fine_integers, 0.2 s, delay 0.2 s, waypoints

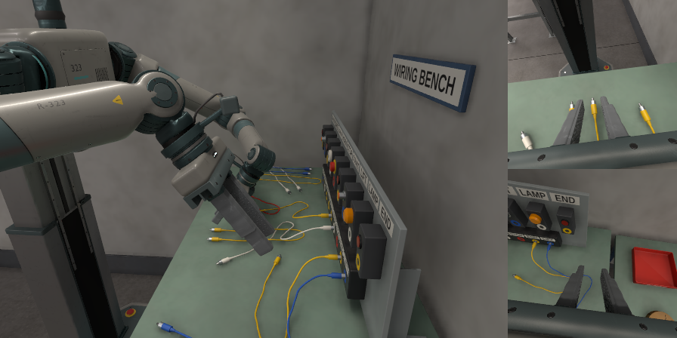R 622 -389 320, 57 1 -82, 1 -100 0, 34. L 416 82 62, -59 -3 -81, -4 100 0, 34. Base. Camera 667 -794 607, -13 91 -38, 99 12 -3
62190,-38948,32026,-29929,-190,-9381,3413,41608,8219,6238,512,-25095,200,3412,0,0,0

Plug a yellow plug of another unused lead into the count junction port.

62205,-39001,32060,-29938,-192,-9384,3413,41601,8107,4054,684,-25110,255,3412,-18,25,-1
